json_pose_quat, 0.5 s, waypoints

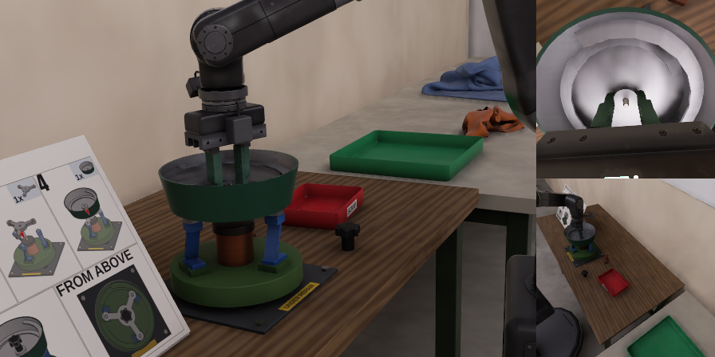R 561 98 157, 0 0 -100, -57 -82 0, 33. Base. Camera 174 1063 465, 31 -91 -27, -95 -31 -6
{"arm": {"position": [0.561, 0.098, 0.157], "rotation": [0.002, -0.954, 0.301, -0.002], "gripper": 0.033}, "base": [0.000, 0.000, 0.000]}

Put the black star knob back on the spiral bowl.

{"arm": {"position": [0.562, 0.098, 0.168], "rotation": [0.003, -0.955, 0.297, -0.002], "gripper": 0.054}, "base": [0.000, 0.000, 0.001]}
